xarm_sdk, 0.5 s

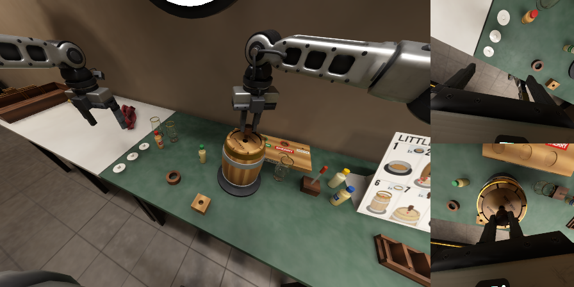R 494 -31 276, 0 0 -100, 19 -98 0, 25. L 469 451 253, 0 0 -100, 0 -100 0, 110. Base. Camera 121 13 548, 72 12 -69, 16 -99 0
right.set_servo_cartesian([494.0, -30.9, 276.2, 179.8, 0.0, 10.9])
right.set_gripper_position(195)
left.set_servo_cartesian([469.5, 450.8, 253.0, -180.0, 0.0, 0.1])
left.set_gripper_position(850)
base.move(0.0, 0.0, 0.0)

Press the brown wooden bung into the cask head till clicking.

right.set_servo_cartesian([493.1, -29.5, 253.6, 180.0, -0.1, 10.9])
right.set_gripper_position(0)
